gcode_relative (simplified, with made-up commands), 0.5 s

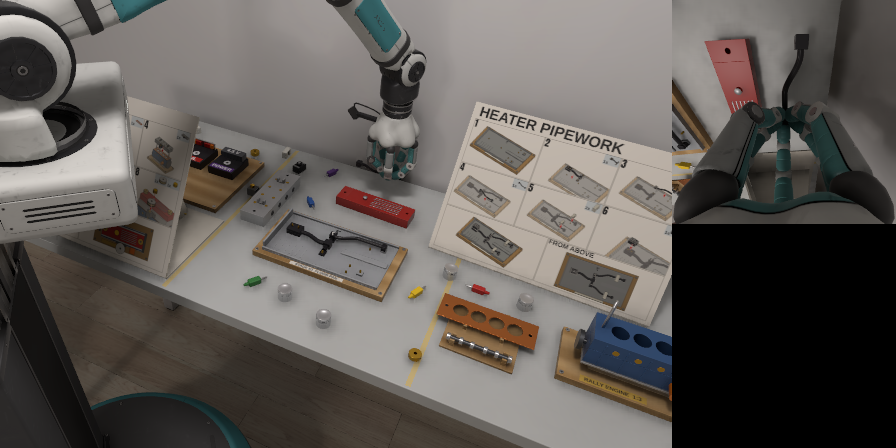R 674 234 68, 3 3 -100, 98 -22 2, 8, tips 0 -10 145, 11 -1 144, 9 10 147, -9 11 145, -9 -3 146. Base. Camera 208 -659 733, 28 72 -64, 95 -32 6

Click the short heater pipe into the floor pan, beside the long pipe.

G91 G1 X-61.9 Y-93.3 Z34.6 A-0.6 B0.5 C1.4 S0.0
